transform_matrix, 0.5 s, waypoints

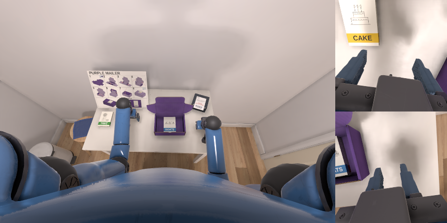R 438 -204 931, 34 1 -94, 3 -100 0, 36. L 494 270 899, 10 8 -99, 2 -100 -8, 94. Base. Camera 97 2 1699, 50 1 -86, 3 -100 0
right matrix: 0.938 0.027 0.344 0.438 0.025 -1.000 0.010 -0.204 0.344 -0.001 -0.939 0.931; gripper: 0.036
left matrix: 0.995 0.018 0.097 0.494 0.009 -0.996 0.085 0.270 0.098 -0.084 -0.992 0.899; gripper: 0.094
base: 0.000 0.000 0.000

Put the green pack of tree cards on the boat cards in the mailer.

left matrix: 0.992 0.018 0.128 0.496 0.000 -0.990 0.138 0.459 0.129 -0.137 -0.982 0.869
